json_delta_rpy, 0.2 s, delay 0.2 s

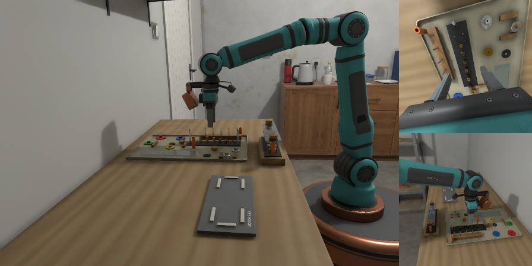R 706 -1 898, 0 0 -100, 28 96 0, 68. Camera 871 1058 1160, -10 -96 -27, -99 12 -5

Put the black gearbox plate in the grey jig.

{"arm": {"position": {"x": -2.9, "y": 0.6, "z": -28.7}, "rotation": {"roll": 0.0, "pitch": 0.0, "yaw": -0.3}}}
